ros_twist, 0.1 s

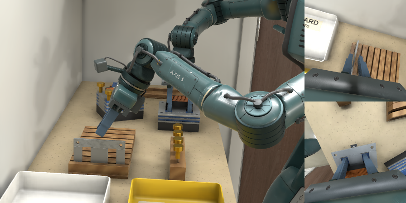R 354 -239 69, 0 1 -100, 98 -18 0, 46. L 590 33 116, 49 -9 -87, -16 -99 0, 17. Base. Camera 646 1118 553, -15 -94 -32, -99 14 5

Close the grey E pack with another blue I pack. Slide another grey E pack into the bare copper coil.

right_twist: {linear: {x: 0.003, y: 0.001, z: 0.003}, angular: {x: -0.02, y: -0.02, z: 0.00}}
right_gripper: {position: 0.055}
left_twist: {linear: {x: 0.000, y: 0.000, z: 0.000}, angular: {x: 0.00, y: 0.00, z: 0.00}}
left_gripper: {position: 0.017}
cmd_vel: {linear: {x: 0.000, y: 0.000}, angular: {z: 0.00}}
